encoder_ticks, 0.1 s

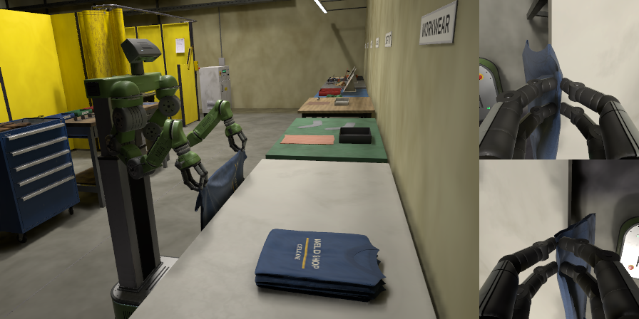R joints 23 -41 86 89 127 150 -78, 425 -306 945, 38 0 -92, -92 2 -38, 0, tips 18 -8 147, 18 7 146, -18 8 147, -18 -7 148. L joints 20 -39 85 88 126 150 -78, 435 292 944, 38 0 -92, 92 -2 38, 0, tips 18 6 146, 18 -10 146, -18 -10 146, -18 6 147. Torso joints 621. Base. Camera 971 -1580 1448, -27 92 -28, 96 27 -5
2306,1584,3026,3063,3491,3756,1156,0,18,-8,147,18,7,146,-18,8,147,-18,-7,148,2271,1603,3018,3053,3486,3754,1162,0,18,6,146,18,-10,146,-18,-10,146,-18,6,147,621,0,0,2048

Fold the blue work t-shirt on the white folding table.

2305,1588,3025,3060,3491,3756,1158,0,19,17,132,18,-27,124,-18,-27,123,-18,30,123,2271,1607,3017,3049,3486,3753,1163,0,18,-17,132,18,25,124,-18,24,124,-18,-29,122,621,41,0,2048
